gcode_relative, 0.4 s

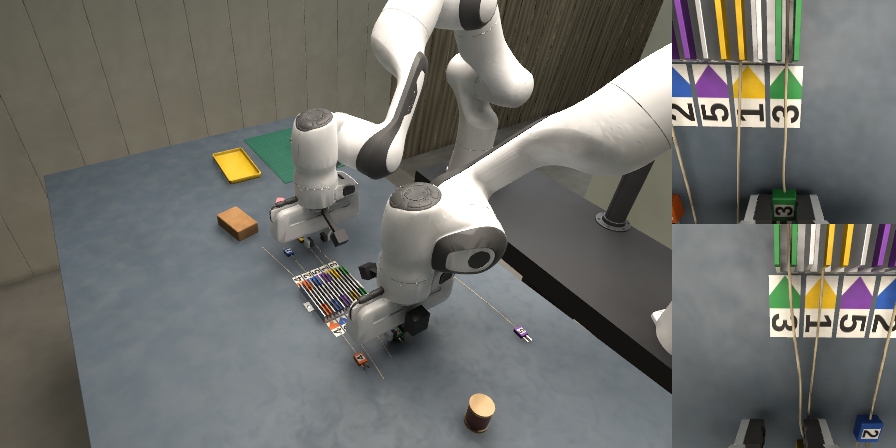R 684 -153 23, 0 0 -100, 100 8 0, 26. L 663 134 18, 1 0 -100, -100 -9 -1, 15. Camera 997 544 642, -37 -71 -60, -89 46 0

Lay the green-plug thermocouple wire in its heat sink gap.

T1 G91 G1 X4.1 Y-59.4 Z1.6 A0.0 B0.0 C0.0 S26.0
T2 G91 G1 X0.0 Y0.0 Z0.0 A0.0 B0.0 C0.0 S0.0
